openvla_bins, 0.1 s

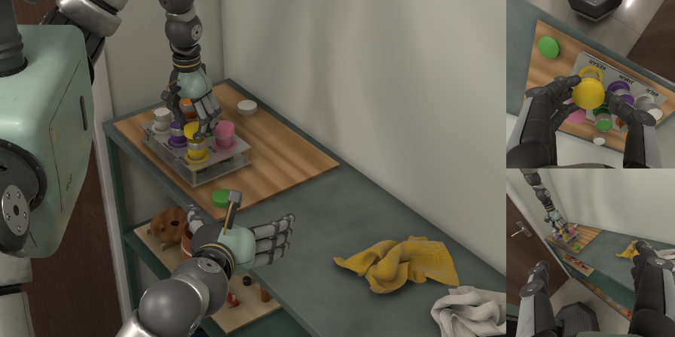R -21 83 1273, 21 -30 93, 96 23 -14, 126, tips 0 -75 145, 23 74 147, 0 74 147, -23 74 147. L -131 -93 1834, 5 83 55, -84 -27 48, 43, tips 0 28 144, 23 -23 146, 0 -33 147, -23 -23 145. Base. Camera 1122, -2 -81 -58

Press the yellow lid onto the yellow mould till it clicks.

128 128 128 128 128 128 255 128 128 128 128 128 128 128 128 128 128 128 128 128 131 129 128 128 128 56 128 128 128 128 128 128 128 128 128 128 128 128 128 128 128
